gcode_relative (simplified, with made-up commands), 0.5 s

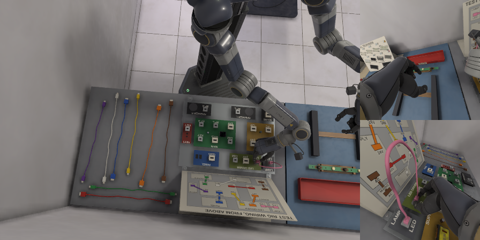R 559 -124 50, 38 -25 -89, -40 -91 9, 6, tips 19 32 123, 15 61 126, 7 45 63, -11 43 56, -22 41 51. L 558 199 221, 5 -26 -96, -99 7 -7, 22, tips 15 -21 124, 15 -73 126, 6 -44 74, -10 -40 66, -21 -39 60. Base. Camera 509 -502 1206, -22 10 -97, 39 92 1

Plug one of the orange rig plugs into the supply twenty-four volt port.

T1 G91 G1 X0.6 Y-0.9 Z83.4 A-0.9 B2.3 C6.2 S23.1
T1 M100 (thumb) -3.3 -9.0 1.0
T1 M100 (index) -0.2 9.7 -0.6
T1 M100 (middle) -0.4 -1.4 10.2
T1 M100 (ring) 0.3 -3.0 6.1
T1 M100 (little) 0.9 -2.1 7.8
T2 G91 G1 X43.1 Y3.4 Z27.5 A14.3 B-3.5 C-13.7 S22.5
